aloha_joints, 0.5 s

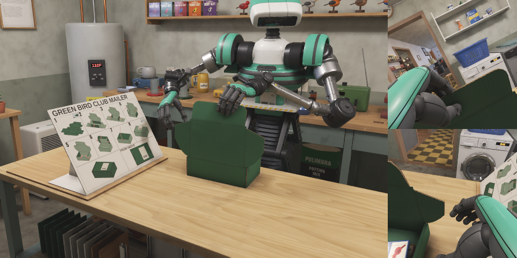R joints 32 57 -30 112 56 -55 57, 532 -195 178, 8 53 -85, 99 -15 0, 69, tips 15 5 124, 21 88 126, 4 88 125, -12 89 122, -27 87 110. L joints 42 28 -47 114 -3 -57 60, 577 8 261, 59 -30 -75, -77 6 -64, 0, tips 16 -40 124, 22 -54 126, 4 -52 124, -12 -50 121, -28 -51 109. Torso joints 311. Base. Camera 1617 479 522, -84 -47 -28, -49 87 0
[0.731, 0.481, -0.821, 1.987, -0.047, -0.987, 1.045, 0.00, 0.016, -0.040, 0.124, 0.022, -0.054, 0.126, 0.004, -0.052, 0.124, -0.012, -0.050, 0.121, -0.028, -0.051, 0.109, 0.557, 1.002, -0.522, 1.952, 0.985, -0.968, 0.992, 0.71, 0.015, 0.005, 0.124, 0.021, 0.088, 0.126, 0.004, 0.088, 0.125, -0.012, 0.089, 0.122, -0.027, 0.087, 0.110, 0.311, 0.000, 0.000, 0.000]

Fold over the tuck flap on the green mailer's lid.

[0.361, 0.390, -0.690, 1.939, -0.931, -0.489, 1.430, 0.00, 0.017, -0.058, 0.117, 0.020, -0.040, 0.121, 0.004, -0.051, 0.123, -0.012, -0.048, 0.121, -0.027, -0.049, 0.109, 0.557, 1.002, -0.523, 1.952, 0.985, -0.969, 0.992, 0.71, 0.015, 0.005, 0.125, 0.021, 0.088, 0.126, 0.004, 0.088, 0.125, -0.012, 0.089, 0.122, -0.028, 0.091, 0.108, 0.311, 0.000, 0.000, 0.000]
